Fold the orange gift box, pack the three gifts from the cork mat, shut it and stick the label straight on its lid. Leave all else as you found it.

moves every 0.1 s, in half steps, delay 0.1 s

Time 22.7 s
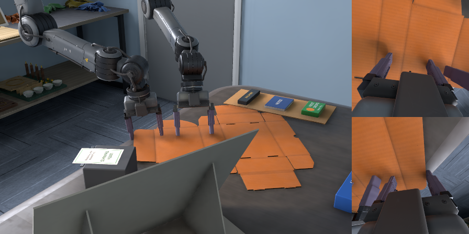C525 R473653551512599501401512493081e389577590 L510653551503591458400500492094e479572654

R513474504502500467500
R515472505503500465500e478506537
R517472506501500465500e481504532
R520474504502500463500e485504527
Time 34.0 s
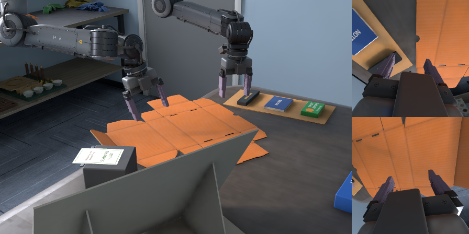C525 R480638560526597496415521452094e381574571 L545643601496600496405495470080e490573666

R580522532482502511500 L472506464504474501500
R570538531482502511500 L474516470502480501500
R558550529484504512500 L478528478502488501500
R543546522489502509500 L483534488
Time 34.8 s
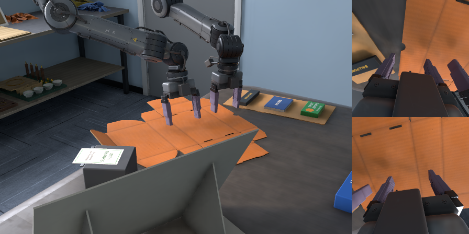C525 R502651569512597477412500453094e413564575 L537651592496600498412495452080e489573662

hold
R496512501 L496508501
R489524501 L490516499
R489524501 L492516499
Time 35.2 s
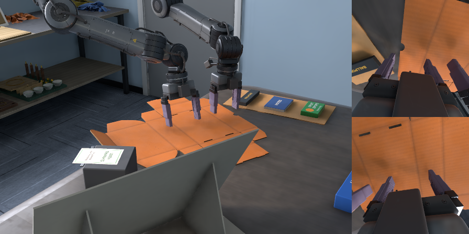C525 R502652569512597477412500452094e413564575 L537652592496600498412495452080e489573662

R491518501 L496514499
R491520501 L500512500
R489526503 L497510501
R487526502 L490508497
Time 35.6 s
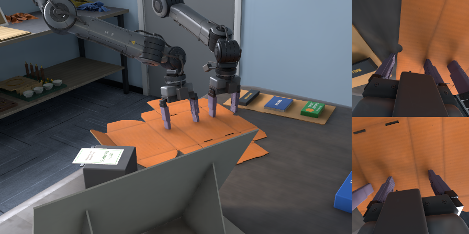C525 R501654569512597477412500452094e413565576 L536655592496600498412495452080e490572662

R489526503 L483506494
R492526504 L476506490
R496526507 L476504490
R497502501 L497502503500500500500
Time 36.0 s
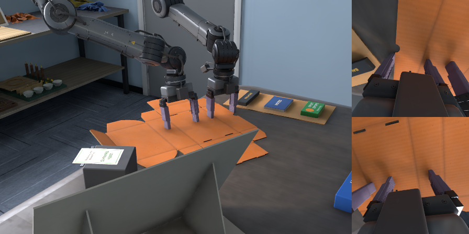C525 R501654569512597478412500452094e412565576 L534655591497600499413497452081e489573662

hold
R499502502
hold
hold
R497506501
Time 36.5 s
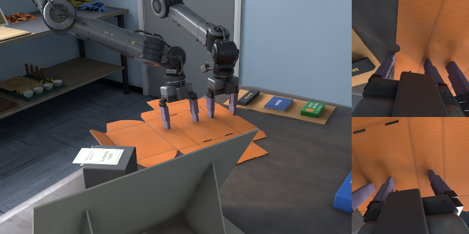C525 R500654569512597478412500452094e412565576 L534655591497600498413497452080e489573662

R495510503
R492514504 L496502501
R491518503 L494502500499500502500
R490520505 L492502499
R492520506 L490502499
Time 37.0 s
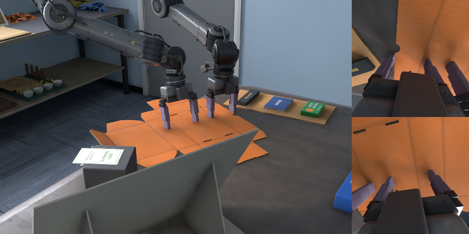C525 R500654569512597477412500452094e412565576 L534655591497600498413496452080e489573662

R494520506 L488502498499502502500
L488502498499502504500
R496520507
hold
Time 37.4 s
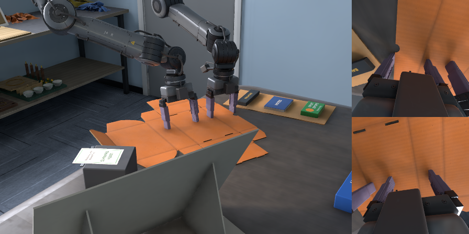C525 R500654569512597477412500452094e412565576 L534655591497600498412496452081e489573662

hold
L484502497
L483498494
L481492494
R498518508 L481488494
L480486496
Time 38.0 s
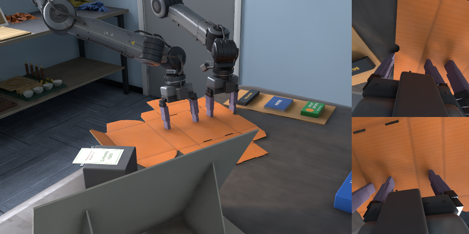C525 R500654569512597477412500452094e412565576 L534654591497600498412497452082e489573662

L481484494
L479482493498500506500
L477480493495500509500
L477478493493500515500
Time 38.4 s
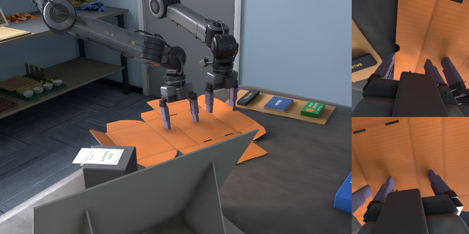C525 R501654569512597478412500452093e412565576 L533649590496600498413496452082e487574663

L481480494493502516500
L497496503497502510500
R496516507 L513514513501500498500
R496514505 L517524514501500496500
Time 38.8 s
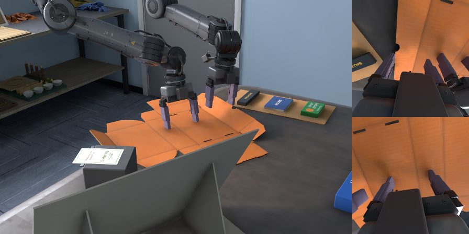C525 R501654569512597477412500452093e412565576 L533647590491599495413489453080e484574660

R496512505 L513528511503500497500
L507528504
L503528503
L494516500497500501500
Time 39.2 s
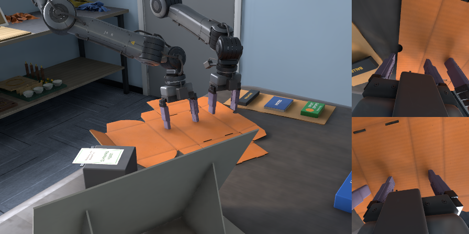C525 R501654569512597477412500452093e412565576 L536654592493600497412492452080e489572661

L487500496496500505500
R496512505 L485486495493500515500
L490478497489500522500
L489476496485500527500
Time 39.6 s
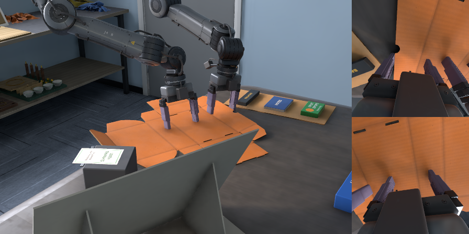C525 R501654569512597477412500452093e412565576 L534652591486599493413484453080e487572660

R496512505 L487476496484500529500
L485476495484500530500
L483478494484502530500
L479482493484502530500
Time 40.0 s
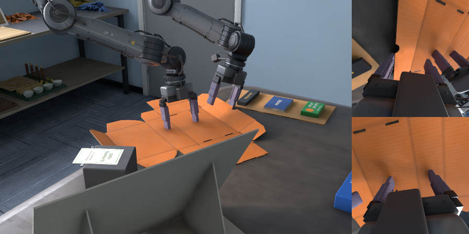C525 R501654569512597477412500452093e412565576 L533645590463591480421458456081e488569650

L474482489484500530500
L467480485485500527500
L468482483489502522460
L482494492494502513460
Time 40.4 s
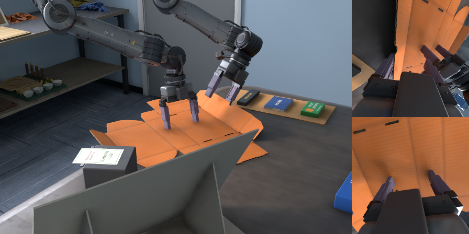C525 R501654569512597477412500452093e412565576 L529641588449581472429441461080e490566646

L501506503499500504460
L510512509499500502500
L511514510
L513514511500500500460
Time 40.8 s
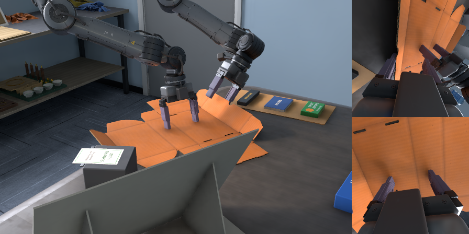C525 R501654569512597477412500452093e412565576 L530643589445578471431438462063e493564646

L511512510500500500460
L512512508500500500460
L512512508500500500473
L506508506
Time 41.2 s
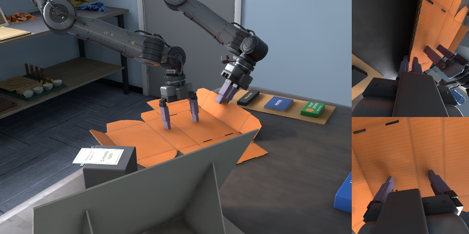C525 R501654569512597477412500452093e412565576 L533645590446578470431438462006e498563648

hold
hold
R493494508501490503500 L497500501504500495500
R492474512501478504500 L497498503505500491500
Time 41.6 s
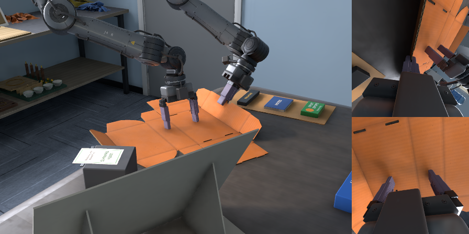C525 R500654570512597478413500451094e412565576 L534646591446579470431438462002e500563649

R494454511501474504500 L503496524504490489500
R496448507501472504500 L510496547504482487500
R494450504501470504500 L510496560505474485500
R494458500501472504500 L507494557505472485500
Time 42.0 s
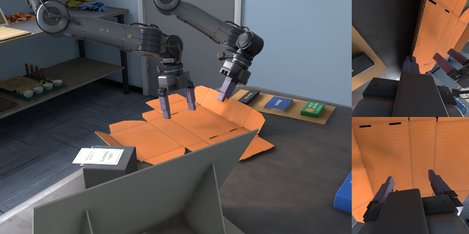C525 R499644572513597481425497434094e408566574 L535645597455583468431445453003e490567649

R495476496501482504500 L502498534503482490500e468514513
L503500511e509504518
Le524500518
Le525502519
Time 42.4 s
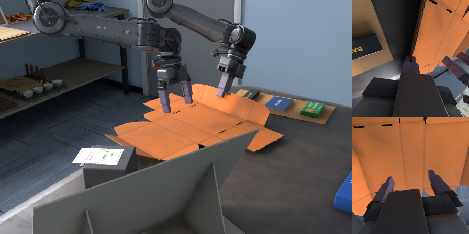C525 R498639572513598483433496426094e407567573 L535644603463586465434449445003e483570651

Le525502521
Le524502523
Le525502525
Le525502527
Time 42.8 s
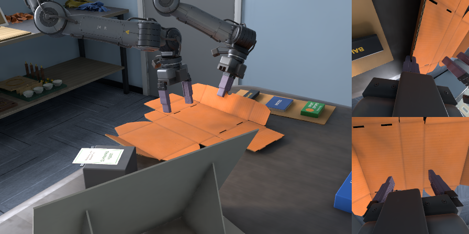C525 R498639572513598483433496426094e407566573 L535644603463586465434449445003e489570655

Le524500529
Le524500531
Le522500530
Le522498528
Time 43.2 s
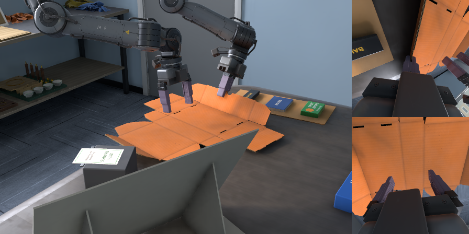C525 R498639572513598483433496426094e407567573 L535644603463586465434449445003e496570661

Le520498528
Le521498526
R497494495500494500460e501496492 L501500509504492493500e512504548
R492482487501482503460 L495496522506480487500e483520572
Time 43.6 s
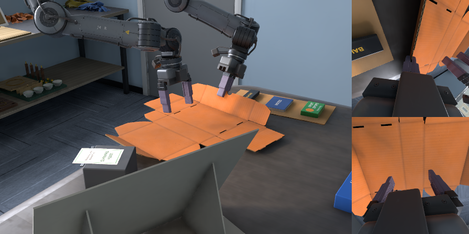C525 R498639572513598483433496426094e407567573 L535644604463586465435449444003e501569667

R487476475501472504460 L482494522506472487500e450532570
R484482465501470504500 L472494514508468488500e431534551
R483488455500470506460 L470496503508466488500e424528534
R484490451500470506460 L469498498508466490500
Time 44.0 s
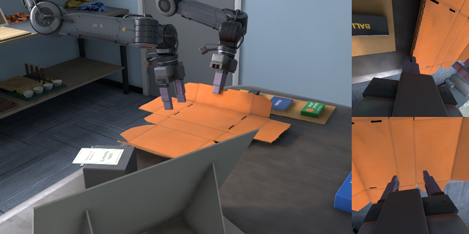C525 R495635566514598486450495414059e406566570 L531643608479591464445458428003e493575680

R484494451503470505460 L466498493504464493500
R481496450503470505460 L458500486503462497500
R481492448501470504460 L451502478501462498500
R481494448500470506460 L446500472501464498500
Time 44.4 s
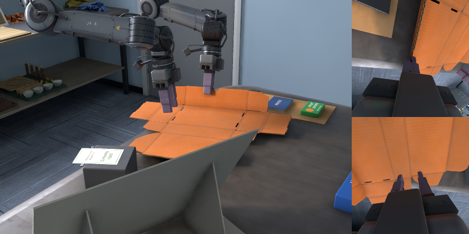C525 R491633554513599490472494404032e405562563 L522642605491592463467462414003e476579685

R483494450500470506500 L441500468501464496500
R483494448501470504500 L438500463501464496500
R481494450501470504500 L437500461501466498500
R481494448501470504500 L437500461501468498500
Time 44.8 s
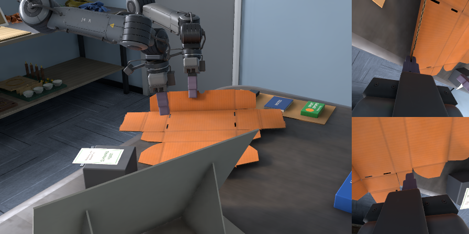C525 R487632543511599493496494400000e405558556 L509642598502593462493462408003e462579691

R485492449501470504500 L437500461499468497500
R483494448501472504500 L435502462494468498500
R481494450501472504500 L435504466489470496500
R481494450500470506500 L438504469483472494500e524498510
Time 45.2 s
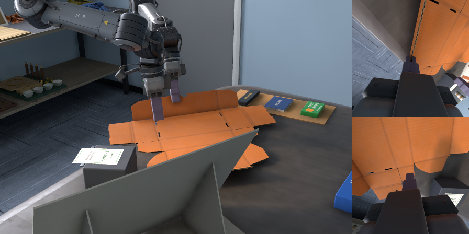C525 R483631531509600496519495402000e405552549 L494642589513591461516459410002e463579697

R483494450500470506500 L441506475481472494500e515500501
R483492448501470504500 L444506478480472491500
R481492448501470504500 L447506481480472489500
R479494447501470504500 L452506485483472488500
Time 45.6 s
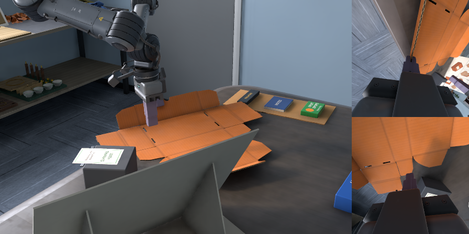C525 R479629520505600498542496409000e406546544 L481644583527583451532444424002e465579697

R481494448501470504500 L459506489483472488500
R483494450500472506500 L466506493483470488500
R486494458501476504500 L476508496484470491500
R490496467501480503500 L483512501484470491500
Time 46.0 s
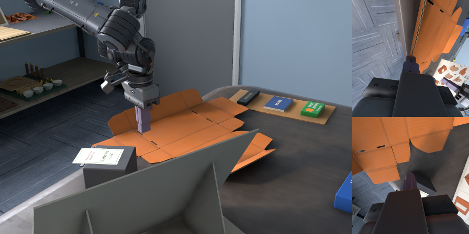C525 R475628508501600500561499421000e410539540 L472645581546572448543431441002e454579691

R494498481499488502500 L491514503484470491500
R498498493499496502500 L494514504484470493500
L499510504487476494522
hold
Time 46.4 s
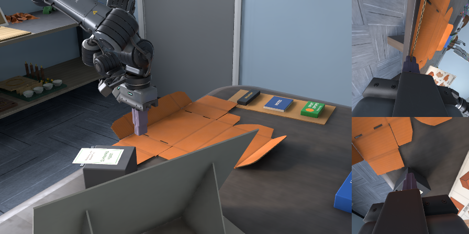C525 R474627505500600500567500426000e413535540 L470648582562562452549422462002e443577683

hold
hold
hold
hold
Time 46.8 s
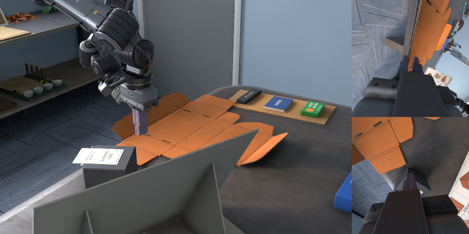C525 R474627505500600500567500425000e413535540 L470648582563561453549421463023e442577681

L500500500
hold
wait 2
L484484512e499502515
L470468522500502500500e495500530
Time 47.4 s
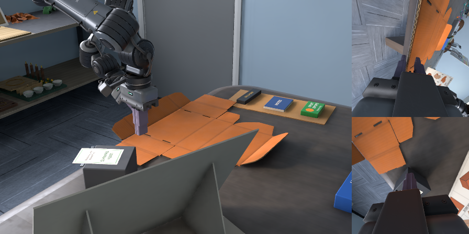C525 R474627505500600500567500425000e413535540 L470648582563562453550421463024e442577681

L473466525503502503500e493498534
L487468519506502508500
L510464509513500517500
L526462504519500525476
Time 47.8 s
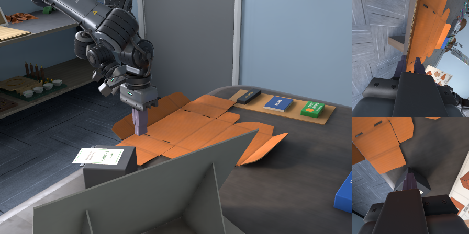C525 R474627505500600500567500425000e413535540 L465641587560565453552424461024e441577688

L535466501519500525500
L544474500518500523500
L561482493517504520500
L580488486516506516500e546510469
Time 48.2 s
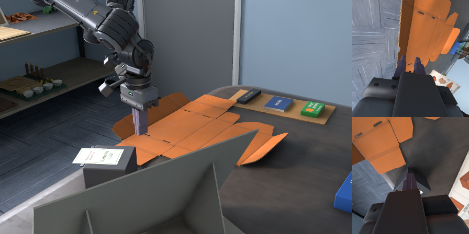C525 R474627505500600500567500425000e413535540 L473633587547581464564441451024e442577687

L593492484514506515500e557510462
L599494482513506517500e556506457
L598494483515506518500
L598494483516506516500
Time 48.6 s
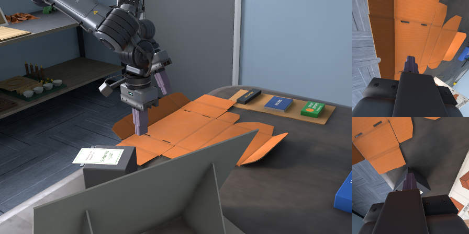C525 R474627505500600500567500425000e413535540 L492631584534590472568455442000e454579679

L599492482516506516500
L598492483516506516500
L598492483513506517500
L598492483513506517500
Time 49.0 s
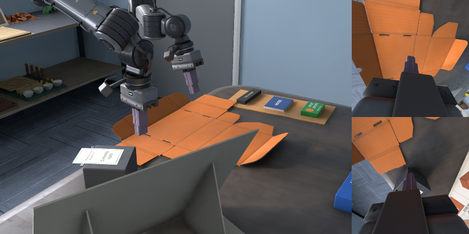C525 R474627505500600500567500425000e413535540 L514630580522596482570472434000e467577666

L596492483516506516500
L598492483516506516500
L592492484512506514500
L580492486511506512500
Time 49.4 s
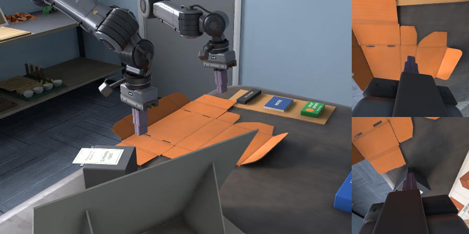C525 R474627505500600500567500425000e413535540 L536629576508599493569489429000e481570649

L557494491510504509500
L535494495504502506500
L515498499501502503500
hold
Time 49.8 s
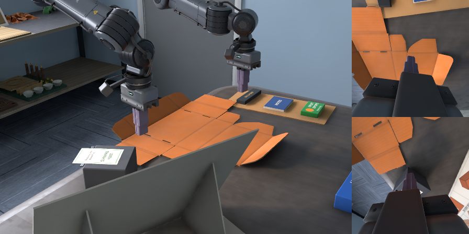C525 R474627505500600500567500425000e413535540 L550627574500600499567500426000e492560639

hold
hold
B500499501
B497495511
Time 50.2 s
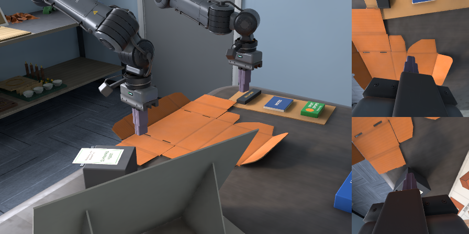C525 R474627505500600500567500425000e413535540 L550627574500600499567500425000e492560639

B493486528
L499502502 B490478544
R496500501 B489474551
B490476547
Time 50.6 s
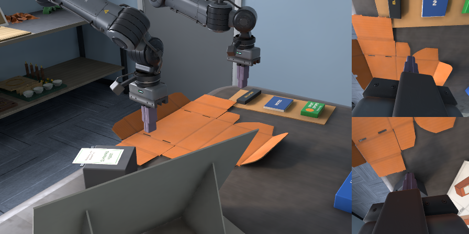C525 R481627509500600500574500432000e416535538 L550627586500600499574500432000e487560643

B492482534
B496492516
hold
hold
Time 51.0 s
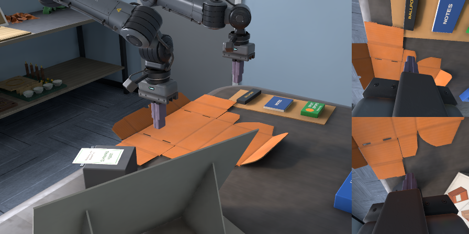C525 R485627513500600500579500439000e420535536 L548627595500600499579500439000e479560648

hold
hold
hold
hold
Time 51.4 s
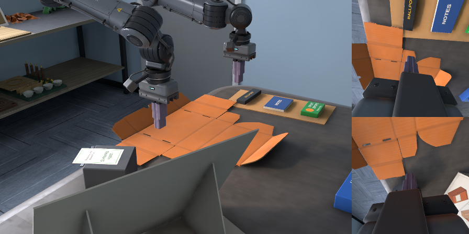C525 R486627513500600500579500439000e420535537 L549627595500600499579500439000e480560648

hold
R500508500e500508500 L500508500e500508500
R500522500e500522500 L500522500e500522500
R499536502e500536500 L500536500e500536500
R500546500e501542503 L500546500e501540498
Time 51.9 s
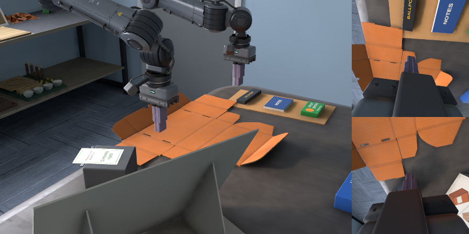C525 R486631513500600500579500439000e420538537 L549631595500600499579500439000e480562648

R500552500e504542506 L500552500e499540497
R500548500e503540503 L500546500e499538497
R500538500e500540500 L500540500e500540500
R501536498e499540497 L500538500e499542502
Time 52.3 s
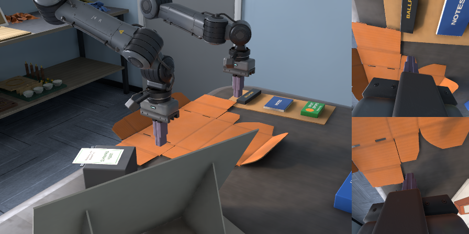C525 R486642514500600500579500439000e421547537 L549641595500600499579500439000e480571648

R501540498e500540500 L499540502e500542500
R500542500e500542500 L498540499e500542500
R499532502e495540496 L498532499e499542502
R500518500e494530494 L500518500e501532504
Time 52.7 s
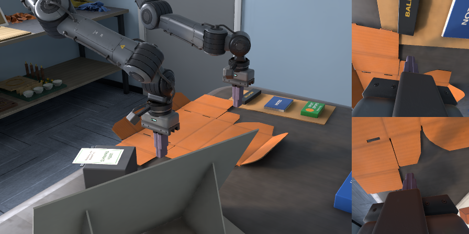C525 R486650514500600500579500439000e420556537 L548650595500600499579500439000e480580648

hold
hold
hold
hold
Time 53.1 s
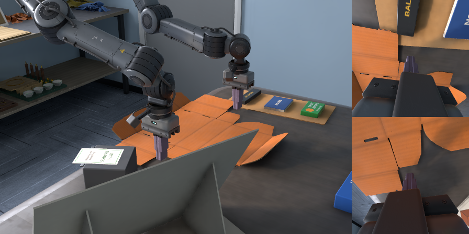C525 R486651513500600500579500439000e420560537 L549651595500600499579500439000e480585648

hold
hold
Le499510515
Le500516525
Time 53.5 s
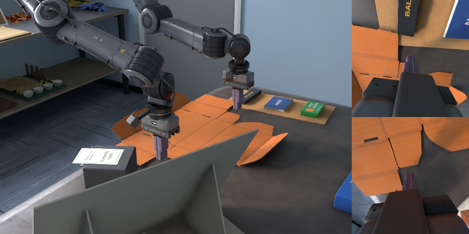C525 R486652513500600500579500439000e420560537 L548651595500600499579500439000e480584648

Le501512523
Le501508517
Le503506516
hold
